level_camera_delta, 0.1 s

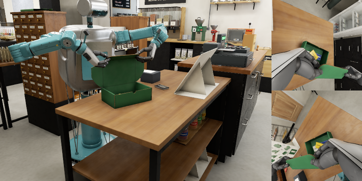R -151 179 1143, 68 12 72, 28 87 -41, 0, tips 17 39 124, 21 51 125, 4 52 124. L 11 180 1252, -93 12 -35, -27 -87 41, 0, tips 16 -37 124, 20 -50 124, 4 -51 125. Base. Camera 425, 0 30 95, 100 0 0

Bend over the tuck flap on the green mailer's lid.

R501512498516500512500t499519493i499488495m501498500 L502511498517500510500t501482494i500507497m501506497 B500500500
